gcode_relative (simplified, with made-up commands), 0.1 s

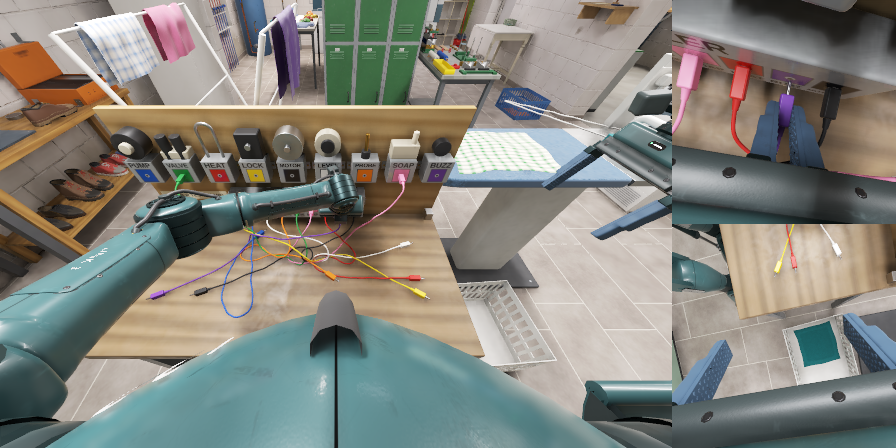R 380 -403 315, -3 43 -90, 100 1 -2, 110. L 577 -12 83, 50 0 -87, 1 -100 0, 12. Base. Head 0 49. Camera 107 0 577, 66 0 -75, 0 -100 0

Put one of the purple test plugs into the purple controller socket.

T2 G91 G1 X2.3 Y0.2 Z1.0 A0.0 B0.0 C0.0 S0.0
